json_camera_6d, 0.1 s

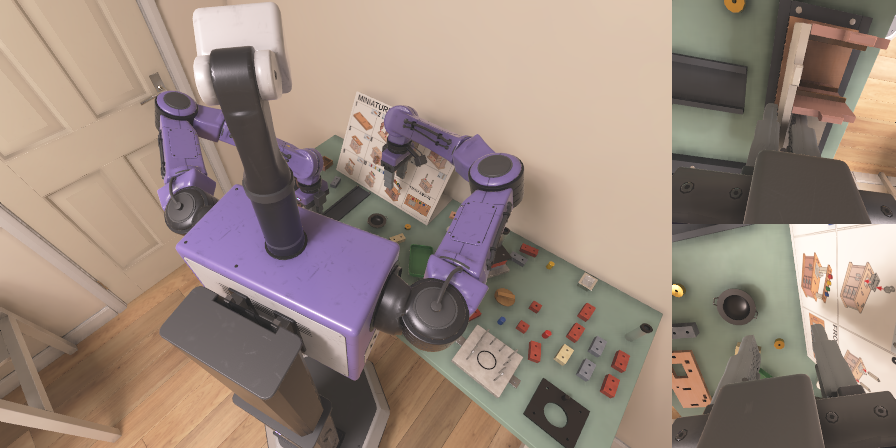R 184 -141 1032, 5 62 78, 69 -59 42, 51. L -63 -30 1054, 9 65 75, -70 58 -42, 14. Base. Camera 865, -5 -63 -78
{"right": {"position": [0.184, -0.141, 1.032], "rotation": [-0.721, -0.516, 0.462, 0.690, -0.586, 0.424], "gripper": 0.051}, "left": {"position": [-0.063, -0.030, 1.054], "rotation": [0.713, 0.488, -0.503, -0.696, 0.582, -0.422], "gripper": 0.014}, "base": [0.000, 0.000, 0.000]}

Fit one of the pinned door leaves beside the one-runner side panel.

{"right": {"position": [0.184, -0.140, 1.032], "rotation": [-0.721, -0.516, 0.462, 0.690, -0.586, 0.424], "gripper": 0.051}, "left": {"position": [-0.064, -0.045, 1.036], "rotation": [0.713, 0.489, -0.503, -0.696, 0.582, -0.421], "gripper": 0.014}, "base": [0.000, 0.000, 0.000]}
